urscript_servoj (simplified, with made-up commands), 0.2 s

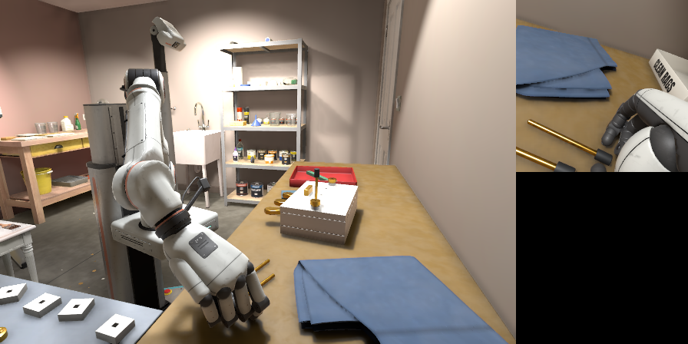R joints 39 25 97 35 49 -74, 632 -281 -3, 2 24 -97, 100 -10 0, 16, tips 24 40 154, 25 93 156, 9 62 105, -14 57 94, -31 55 84. Torso joints 375. Base. Camera 931 -649 385, -54 81 -24, 84 55 -2
servoj([0.6830, 0.4377, 1.6882, 0.6095, 0.8512, -1.2860])
rq_move(225)
set_thumb([0.024, 0.040, 0.154])
set_index([0.025, 0.093, 0.156])
set_middle([0.009, 0.062, 0.105])
set_ring([-0.014, 0.057, 0.094])
set_little([-0.031, 0.055, 0.084])
set_torso([0.375])
set_base([0.000, 0.000, 0.0000])

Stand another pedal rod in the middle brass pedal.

servoj([0.6819, 0.4365, 1.6918, 0.6123, 0.8465, -1.2874])
rq_move(227)
set_thumb([0.024, 0.042, 0.154])
set_index([0.025, 0.091, 0.156])
set_little([-0.030, 0.055, 0.084])
set_base([0.000, 0.000, 0.0001])
